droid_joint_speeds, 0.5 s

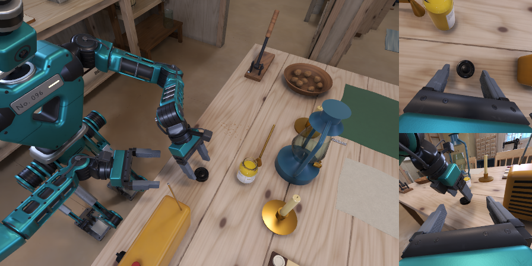R joints 76 34 -101 127 -15 -61 -86, 468 23 843, 83 54 -16, 55 -84 0, 94. L joints 68 28 -60 96 -132 92 50, 566 112 805, 47 -4 -88, -9 -100 0, 72. Torso joints 24. Camera 728 -219 1445, -28 56 -78, 88 48 3

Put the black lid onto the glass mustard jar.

[0.00, 0.00, 0.00, 0.00, 0.00, 0.00, 0.00, 0.00, -0.05, -0.04, -0.05, -0.13, -0.06, -0.13, -0.04, 0.33, 0.000]
